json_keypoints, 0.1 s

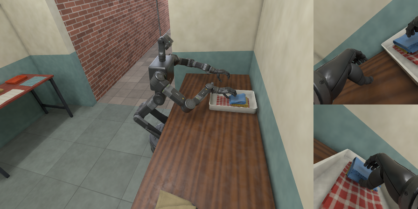R 637 13 64, 64 5 -77, 77 0 64, 47, tips 15 16 124, 21 78 125, 4 77 125, -13 78 121, -28 81 109. L 572 230 113, 50 -5 -87, -87 0 -50, 59, tips 15 -10 125, 21 -84 126, 4 -84 126, -13 -84 122, -27 -86 109. Base. Camera 499 -1392 986, -32 75 -58, 94 30 -13
{"right": {"points": [560.1, 7.4, 156.3, 611.3, 13.1, 42.8, 662.7, 13.1, 85.7], "thumb": [15.0, 15.7, 124.2], "index": [20.8, 77.7, 125.2], "middle": [4.2, 77.5, 125.2], "ring": [-12.8, 78.5, 121.4], "little": [-27.9, 80.8, 109.5]}, "left": {"points": [512.2, 236.4, 216.6, 537.9, 230.3, 93.1, 606.1, 230.1, 132.4], "thumb": [14.8, -10.2, 124.6], "index": [21.0, -83.8, 125.8], "middle": [4.1, -84.1, 125.6], "ring": [-12.6, -84.2, 121.7], "little": [-27.4, -86.3, 109.5]}, "base": [0.0, 0.0, 0.000]}

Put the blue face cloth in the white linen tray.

{"right": {"points": [563.6, 7.2, 150.9, 614.8, 12.9, 37.4, 666.2, 12.8, 80.4], "thumb": [15.1, 15.6, 124.2], "index": [20.8, 77.8, 125.2], "middle": [4.2, 77.4, 125.2], "ring": [-12.8, 78.3, 121.4], "little": [-27.8, 81.4, 109.5]}, "left": {"points": [512.2, 236.6, 216.5, 537.8, 230.5, 92.9, 606.2, 230.3, 132.3], "thumb": [14.9, -10.0, 124.6], "index": [21.0, -83.9, 125.8], "middle": [4.1, -84.3, 125.7], "ring": [-12.6, -84.4, 121.8]}}
